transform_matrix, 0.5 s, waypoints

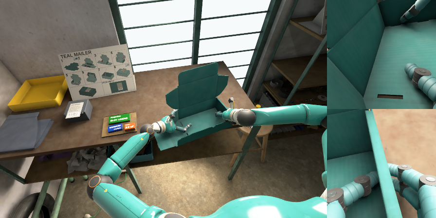R 633 -115 844, 75 5 -66, 6 -100 -1, 5, tips 0 -11 143, 12 11 145, -12 13 145. L 623 94 844, 43 -86 -28, -90 -36 -26, 66, tips 0 42 145, 12 -42 146, -12 -42 147. Base. Camera 31 228 1562, 69 -3 -72, -11 -99 -7
right matrix: 0.656 0.060 0.752 0.633 0.032 -0.998 0.051 -0.115 0.754 -0.009 -0.657 0.844; gripper: 0.005; thumb: 0.000 -0.011 0.143; index: 0.012 0.011 0.145; middle: -0.012 0.013 0.145
left matrix: -0.127 -0.896 0.426 0.623 -0.365 -0.357 -0.860 0.094 0.922 -0.264 -0.281 0.844; gripper: 0.066; thumb: 0.000 0.042 0.145; index: 0.012 -0.042 0.146; middle: -0.012 -0.042 0.147
base: 0.000 0.000 0.000

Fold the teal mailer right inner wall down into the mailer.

right matrix: 0.635 0.065 0.770 0.635 0.035 -0.998 0.055 -0.116 0.772 -0.008 -0.636 0.830; gripper: 0.000; thumb: 0.000 -0.007 0.142; index: 0.012 0.008 0.144; middle: -0.012 0.010 0.144
left matrix: -0.131 -0.900 0.415 0.621 -0.392 -0.338 -0.856 0.095 0.911 -0.274 -0.309 0.829; gripper: 0.081; thumb: 0.000 0.056 0.145; index: 0.012 -0.041 0.146; middle: -0.012 -0.041 0.147
